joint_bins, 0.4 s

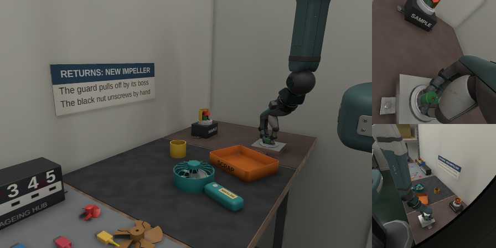R joints 33 42 136 -34 -3, 414 -211 839, -3 -2 -100, 87 -50 -2, 17, tips 14 30 124, 22 61 125, 4 62 125. Torso joints 690. Camera 63 601 1111, 65 -71 -25, -74 -68 1

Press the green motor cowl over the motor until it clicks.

128 121 131 132 128 8 127 117 133 129 135 131 128 132 130 128
